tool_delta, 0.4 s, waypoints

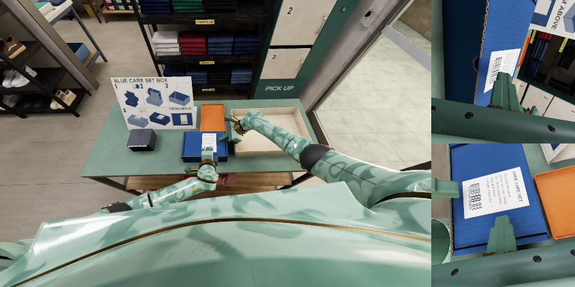R 30 652 397, -65 76 0, -2 -1 100, 0. L -37 637 326, -2 52 86, 0 -86 52, 0. Base. Camera 1546, 0 87 50, 100 0 0

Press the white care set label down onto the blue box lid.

R497499504500499500500 L500540563520500500501 B500500500
